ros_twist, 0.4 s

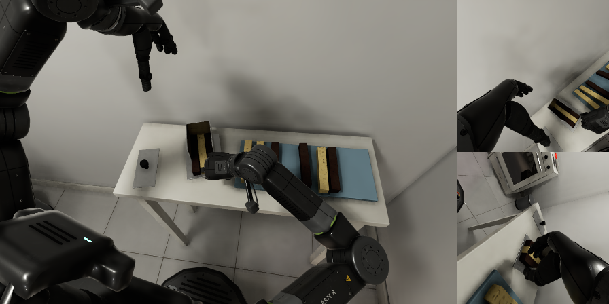R 453 -60 81, 48 16 -86, -30 95 0, 30, tips 15 25 124, 24 69 126, 6 69 125, -10 40 66, -21 39 59. L 474 36 441, 0 0 -100, -100 0 0, 96, tips 15 12 123, 21 -106 124, 4 -106 125, -13 -107 122, -28 -104 102. Base. Camera 115 -240 742, 52 22 -83, 28 -96 -8

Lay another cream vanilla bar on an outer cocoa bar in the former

right_twist: {linear: {x: 0.059, y: -0.137, z: -0.020}, angular: {x: -0.01, y: 0.01, z: -0.27}}
right_gripper: {position: 0.029}
right_thumb: {thumb_x: 0.000, thumb_y: 0.000, thumb_z: 0.000}
right_index: {index_x: 0.000, index_y: 0.000, index_z: 0.000}
right_middle: {middle_x: 0.000, middle_y: 0.000, middle_z: 0.000}
right_ring: {ring_x: 0.000, ring_y: 0.000, ring_z: 0.000}
right_little: {little_x: 0.000, little_y: 0.000, little_z: 0.000}
left_twist: {linear: {x: 0.000, y: -0.002, z: 0.000}, angular: {x: 0.00, y: 0.00, z: 0.00}}
left_gripper: {position: 0.096}
left_thumb: {thumb_x: 0.000, thumb_y: 0.000, thumb_z: 0.000}
left_index: {index_x: 0.000, index_y: 0.000, index_z: 0.000}
left_middle: {middle_x: 0.000, middle_y: 0.000, middle_z: 0.000}
left_ring: {ring_x: 0.000, ring_y: 0.000, ring_z: 0.000}
left_little: {little_x: 0.000, little_y: 0.000, little_z: 0.000}
cmd_vel: {linear: {x: 0.000, y: 0.000}, angular: {z: 0.000}}
